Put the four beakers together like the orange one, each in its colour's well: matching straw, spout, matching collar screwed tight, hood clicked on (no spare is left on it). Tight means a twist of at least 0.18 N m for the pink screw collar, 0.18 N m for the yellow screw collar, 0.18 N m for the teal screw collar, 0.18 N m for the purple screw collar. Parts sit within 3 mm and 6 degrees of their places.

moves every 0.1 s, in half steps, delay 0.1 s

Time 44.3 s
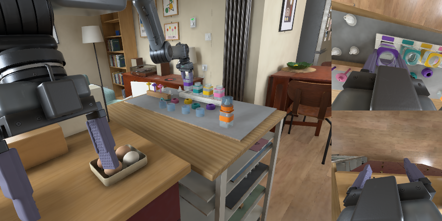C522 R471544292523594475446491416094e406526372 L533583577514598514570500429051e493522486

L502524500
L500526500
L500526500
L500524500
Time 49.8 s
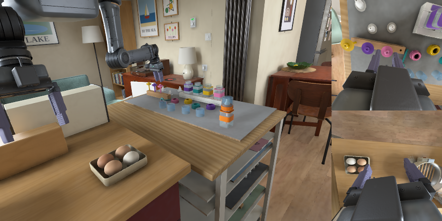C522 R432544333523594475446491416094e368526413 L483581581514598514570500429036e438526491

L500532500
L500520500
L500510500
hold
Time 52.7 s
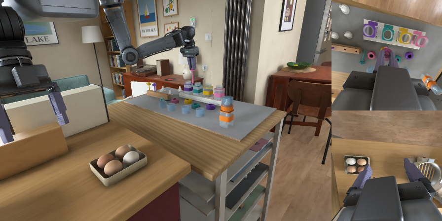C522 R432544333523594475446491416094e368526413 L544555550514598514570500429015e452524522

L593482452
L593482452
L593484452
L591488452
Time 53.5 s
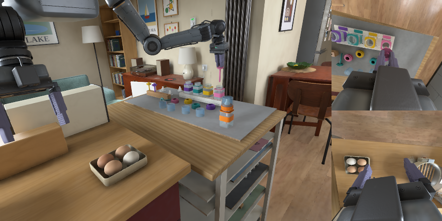C522 R432544333523594475446491416094e368526413 L577554533514598515571500429015e480514518

hold
hold
hold
hold
hold
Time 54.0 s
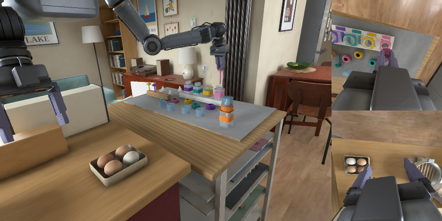C522 R432544333523594475446491416094e368526413 L577555533515598515570500429015e480514518

hold
L496504500
L494510501
L494526501
L498542500
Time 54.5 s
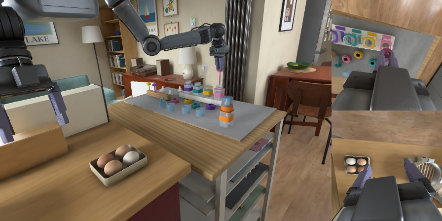C522 R432544333523594475446491416094e368526413 L576557533515598514570500429015e479514518

L500564500
L500578500
L498574500
L500560500
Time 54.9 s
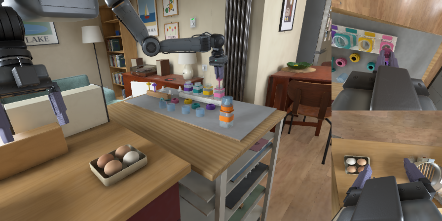C522 R432544333523594475446491416094e368526413 L576573533514598514570500429015e479515514

L502540500
L500524500
L500514500
L500508500
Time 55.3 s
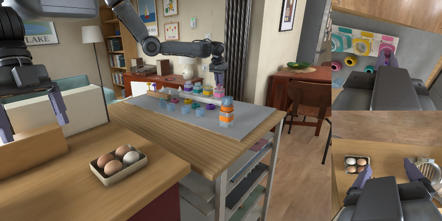C522 R432544333523594475446491416094e368526413 L576579533515598515570500429015e479515513

hold
hold
L498502500500500500517
hold
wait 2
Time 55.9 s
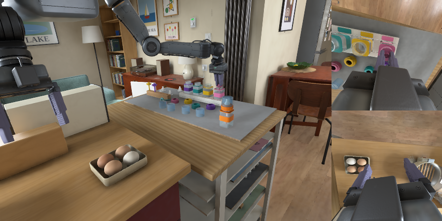C522 R432544333523594475446491416094e368526413 L576580533515598515570500429024e479515513

hold
hold
L500496500
L498482500
L494470501502502498500
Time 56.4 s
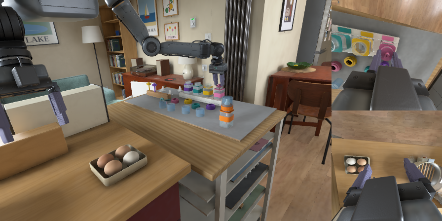C522 R432544333523594475446491416094e368526413 L576579533515598515570500429032e479515514

L496478502
Le493502513
hold
L498500504500500500494e494500518
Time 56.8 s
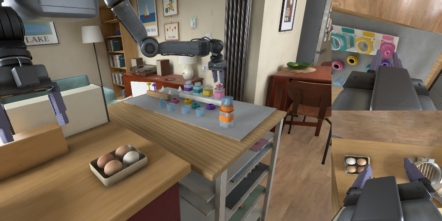C522 R432544333523594475446491416094e368526413 L575575533516598516570500428032e477516516

L471498505500502498500e464516517
L432496514502502496500e422534513
L404508513504504496500
L398518515504504496500
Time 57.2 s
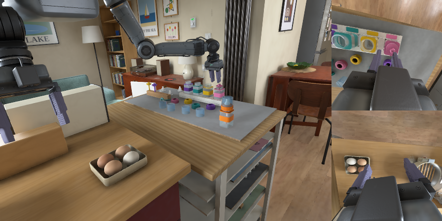C522 R432544333523594475446491416094e368526413 L566575535518597517569500427027e462522519

L398522517504504496500
L398522517504504496500
L398524517504504496500
L400524517504504496500
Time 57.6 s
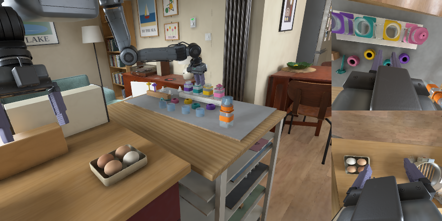C522 R432544333523594475446491416094e368526413 L543580539522596519566500425026e438526520

L400522517504504496500
L400522517503504494500
L400522517503504494500e396480494
L400522515504504496500
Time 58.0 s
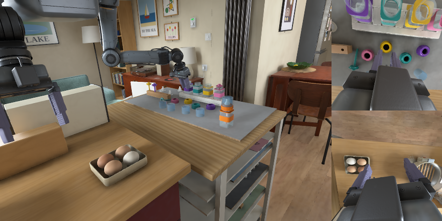C522 R432544333523594475446491416094e368526413 L521585542526594521564499423026e414523518

L400522517504504496500
L400522515504504496500
L400522515505504494500e411450510
L404520517505504494500e414436544
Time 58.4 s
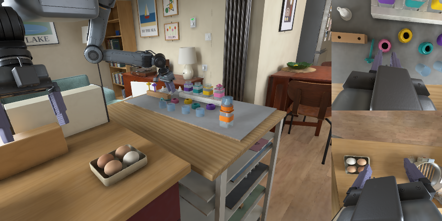C522 R432544333523594475446491416094e368526413 L498589546530593523561500421026e393514518

L420516515e436444542
L445512509500502498500e458464516
L474508502
L490504499
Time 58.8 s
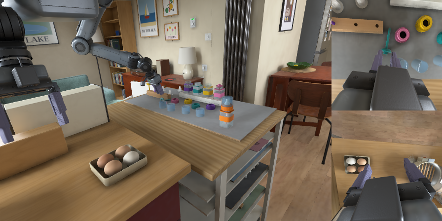C522 R432544333523594475446491416094e368526413 L483593549532591524560500420026e383505524

L500500500
hold
hold
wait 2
L500516496
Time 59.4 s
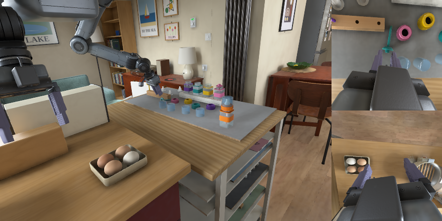C522 R432544333523594475446491416094e368526413 L482593549532592524560500420026e383505523

L501534490
L501550492
L500558498
L500546500
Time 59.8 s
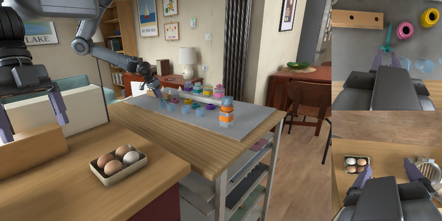C522 R432544333523594475446491416094e368526413 L482601547532592524560500420026e386508523

L500524500500500500485
L500508500
hold
L500500500
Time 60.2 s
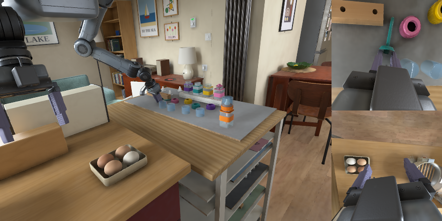C522 R432544333523594475446491416094e368526413 L482606547532591524560500420026e388509523

hold
hold
hold
Le501492530
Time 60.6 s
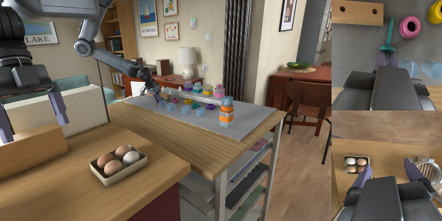C522 R432544333523594475446491416094e368526413 L483606547533591524560500420014e388509523

Le504484561
Le508480567
Le512478565
Le518478566
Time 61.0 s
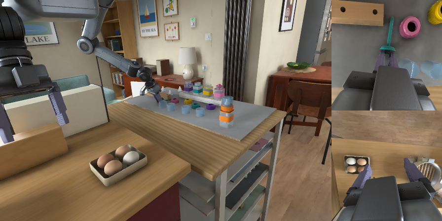C522 R432544333523594475446491416094e368526413 L483606547533591524560500420014e389505537

L500500500e520478564
L500488500e512480547
L500472500e498480524
L500452498495490506500
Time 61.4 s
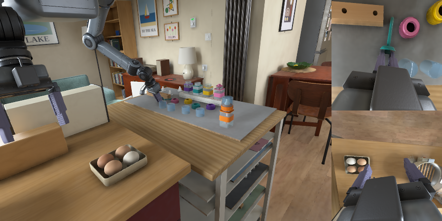C522 R432544333523594475446491416094e368526413 L482603547532591524560500420014e392501547

L504432498487472513500
L508432501484466517500
L508452505487472513500
L510474505489478511500
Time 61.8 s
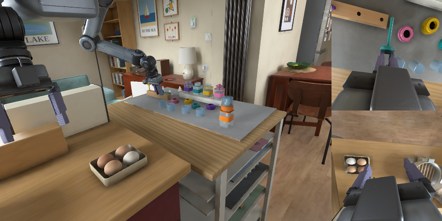C522 R432544333523594475446491416094e368526413 L484590548519596520575499434014e390506535

L512480503489478509500
L514480501489478509500e563564407
L514480503489480509500e587564404
L514478505489480509500e613560388
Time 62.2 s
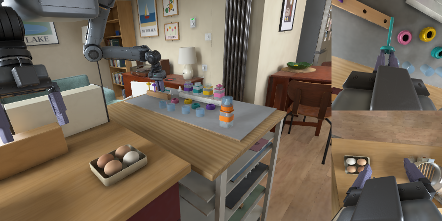C522 R432544333523594475446491416094e368526413 L487585549510598514585499447014e403520515

L516482503489480507500e638548380
L520486500489480507500e644528393
L522488500487482507500e630508414
L524488500487482507500e604496441
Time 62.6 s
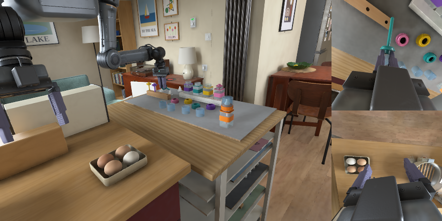C522 R432544333523594475446491416094e368526413 L490582549504600506592499461014e432526491

L522486502489482505500e579494467
L524484506489482505500e562494484
L528484507488478505500e559492491
L547472508475462506500e596484501
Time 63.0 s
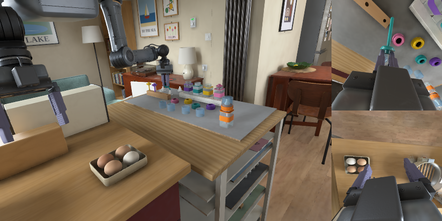C522 R432544333523594475446491416094e368526413 L496579550500600497597500475014e448524486

L573456511463444505500e631470516
L583450512462442500500e620466527
L577456513464446497500e569478531
L573458513465446493500e535490531
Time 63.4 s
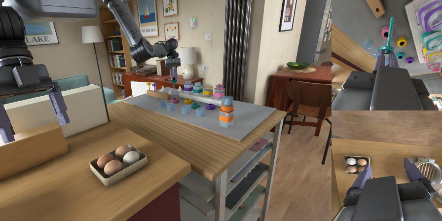C522 R433544333523594475446491416094e368526413 L512569552506595469598499517014e471518491

L585452516463442489500e540484528
L597446519461436482500e566466520
L600444521464432477500
L598446523466432473500
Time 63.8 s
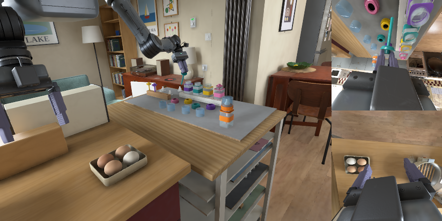C522 R432544333523594475446491416094e368526413 L532558556537580453579499561014e485512496

L594452525471434467500
L578466523477442468500
L547492514484456476500
L519512508491472485500
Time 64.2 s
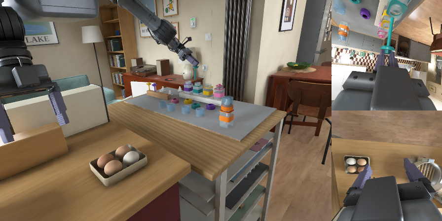C522 R432544333523594475446491416094e368526413 L549551561571559463546500589014e500497493

L506510503497486494500
hold
L500500500
hold
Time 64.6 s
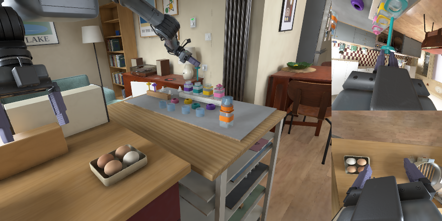C522 R432544333523594475446491416094e368526413 L550552561575557467541500591014e502495493

hold
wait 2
L498520500
L498544500
L498564500
